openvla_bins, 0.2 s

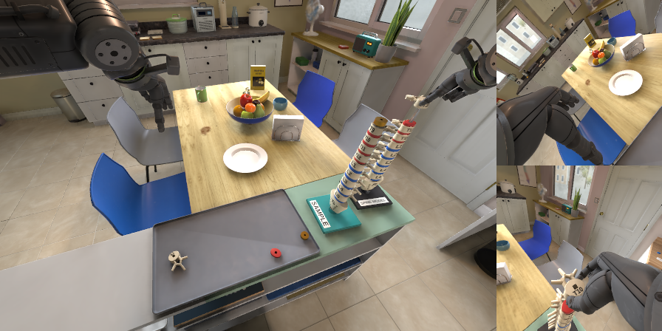R 490 -181 541, -32 39 86, 74 -47 48, 17, tips 12 18 104, 12 58 105, 6 38 53, -8 36 47, -18 35 43. L -189 -113 445, 0 72 69, 14 69 -71, 81, tips 13 10 103, 18 -89 104, 3 -90 105, -11 -90 102, -24 -88 86. Base. Head -8 44. Camera 663, 0 -72 -70

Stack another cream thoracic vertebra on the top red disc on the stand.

128 137 137 128 128 128 6 128 128 128 128 128 128 128 128 128 128 128 128 128 128 128 128 128 128 128 128 128 255 128 128 128 128 128 128 128 128 128 128 128 128 128 128 128 128 128 128 128 128
